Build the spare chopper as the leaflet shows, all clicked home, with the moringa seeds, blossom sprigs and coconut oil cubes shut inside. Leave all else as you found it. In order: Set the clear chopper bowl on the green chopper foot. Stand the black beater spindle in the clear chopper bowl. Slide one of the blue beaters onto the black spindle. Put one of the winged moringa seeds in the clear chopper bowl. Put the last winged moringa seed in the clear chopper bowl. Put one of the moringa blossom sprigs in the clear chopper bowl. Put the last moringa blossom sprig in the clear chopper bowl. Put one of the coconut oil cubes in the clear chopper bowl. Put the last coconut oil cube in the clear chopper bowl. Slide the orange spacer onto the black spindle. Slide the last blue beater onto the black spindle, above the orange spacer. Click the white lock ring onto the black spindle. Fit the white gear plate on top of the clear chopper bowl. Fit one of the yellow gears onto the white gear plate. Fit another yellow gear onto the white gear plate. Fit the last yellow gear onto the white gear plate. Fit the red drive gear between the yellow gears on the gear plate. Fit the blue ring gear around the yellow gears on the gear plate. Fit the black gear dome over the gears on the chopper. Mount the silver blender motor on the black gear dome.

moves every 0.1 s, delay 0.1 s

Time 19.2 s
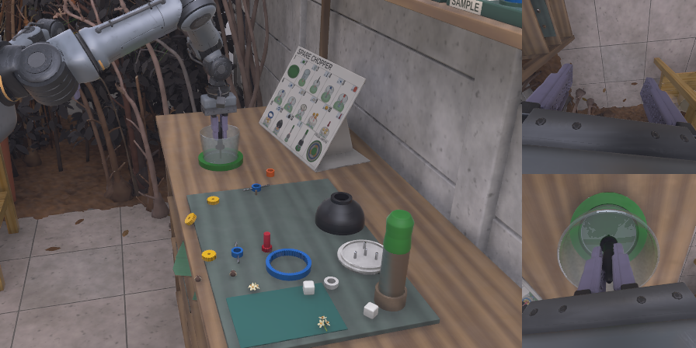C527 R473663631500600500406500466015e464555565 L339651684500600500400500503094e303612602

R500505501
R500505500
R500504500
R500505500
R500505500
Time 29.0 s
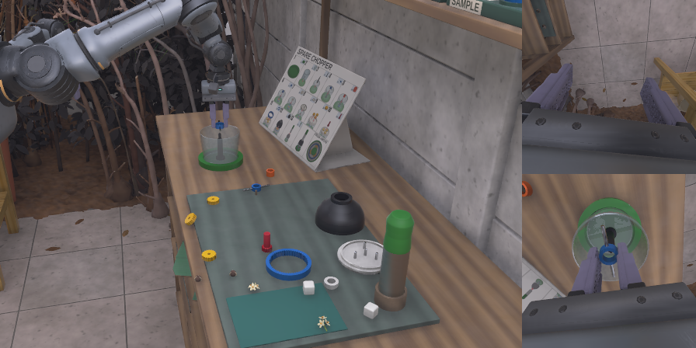C527 R473653629500600500401500488025e465552561 L339651684500600500400500503094e303613602

R501505502
hold
hold
hold
R500508499
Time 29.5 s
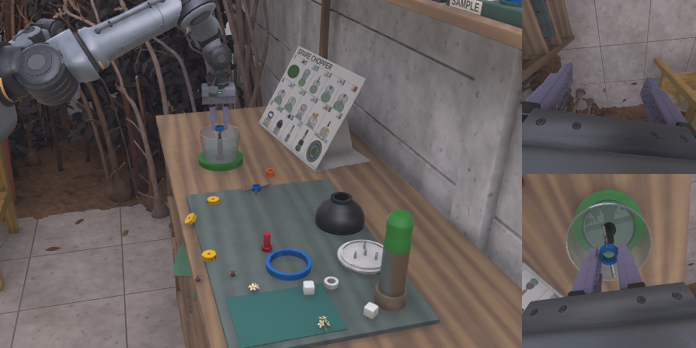C527 R473656631500600500401500489025e464553563 L339651684500600500400500503094e303613602

R500516500
R500521500
R500522500
R500523499
R500523500
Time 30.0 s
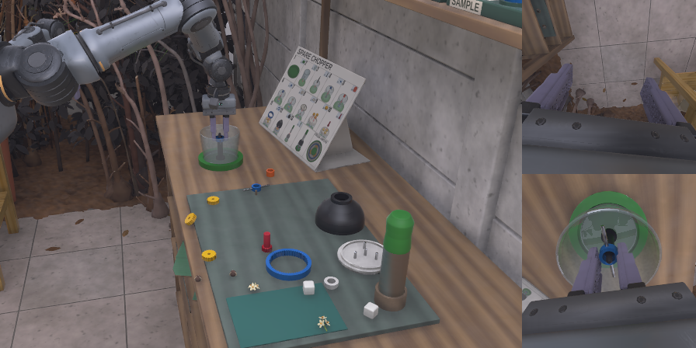C527 R473666631500600500401500488025e464557566 L339651684500600500400500503094e303613602

R500522500
R500520500
R500516500
R500512500500500500510
R500506500500500500509
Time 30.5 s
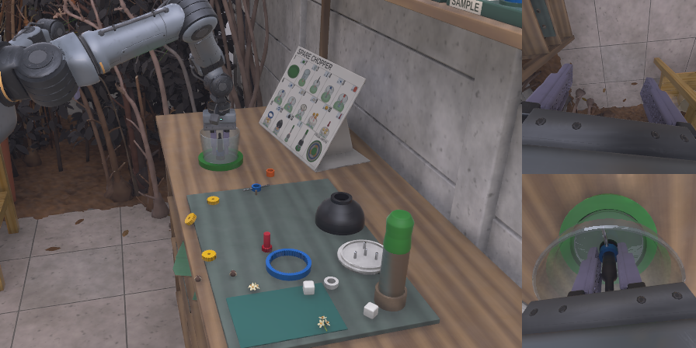C527 R473677631500600500401500488025e464563569 L339651684500600500400500503094e303613602

hold
hold
R501500500
hold
R500500500
